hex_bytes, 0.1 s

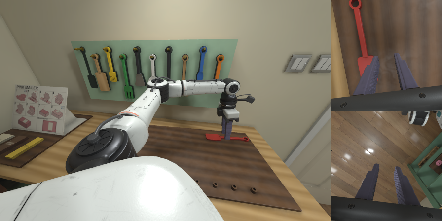R 376 307 -305, 0 100 0, -35 1 94, 34. L 316 391 449, 19 98 -3, -12 -1 -99, 34. Base. Head 70 29. Camera 488, 0 48 88, 100 0 0

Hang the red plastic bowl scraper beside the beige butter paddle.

800800800800800800BC289D729857815836805BBD800800800800800
